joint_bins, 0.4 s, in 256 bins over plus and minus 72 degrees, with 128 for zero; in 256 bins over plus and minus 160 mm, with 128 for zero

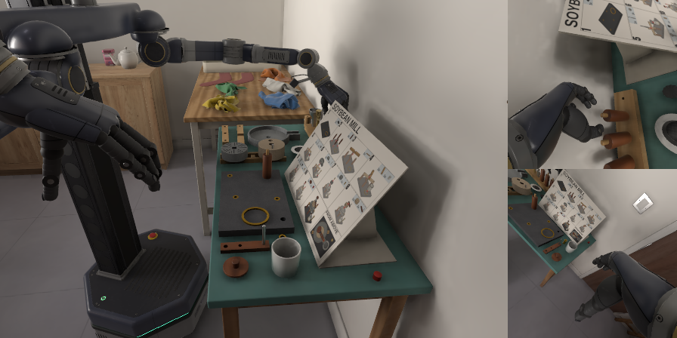R joints 76 88 -42 61 93 -106 -45, 440 -509 1094, 0 0 -100, 82 57 0, 96, tips 15 -12 123, 21 106 124, 4 106 125, -13 107 122, -28 104 102. L joints 37 85 -86 46 91 -50 -41, 719 305 894, 19 23 -95, -76 65 0, 43, tips 15 -18 124, 23 -76 125, 6 -76 125, -10 -40 66, -22 -39 60. Torso joints 508. Base. Camera 707 -766 1301, -23 83 -51, 97 26 -1

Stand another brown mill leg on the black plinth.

128 128 128 128 128 128 128 255 128 128 128 128 128 128 128 128 128 128 128 128 128 128 128 128 127 128 128 127 129 128 114 128 128 128 128 128 128 128 128 128 128 128 128 128 128 128 128 128 128 128
